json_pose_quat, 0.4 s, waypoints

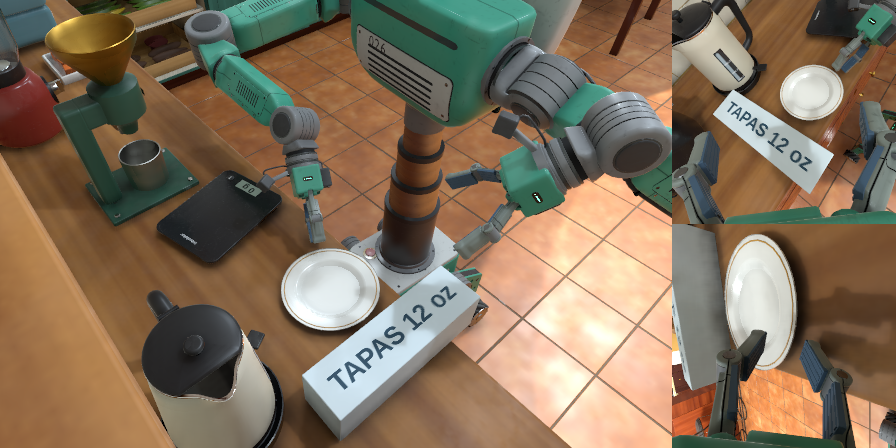R 441 167 39, 27 70 -66, -23 -62 -75, 36. L 373 408 262, 62 -47 -63, -65 -75 -8, 116. Camera 753 672 731, -39 -55 -74, -81 59 -1
{"right": {"position": [0.441, 0.167, 0.039], "rotation": [0.406, -0.896, 0.165, -0.079], "gripper": 0.036}, "left": {"position": [0.373, 0.408, 0.262], "rotation": [0.119, 0.839, -0.331, 0.415], "gripper": 0.116}}

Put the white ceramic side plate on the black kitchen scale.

{"right": {"position": [0.450, 0.191, 0.022], "rotation": [0.414, -0.892, 0.165, -0.080], "gripper": 0.000}, "left": {"rotation": [0.119, 0.838, -0.332, 0.416]}}
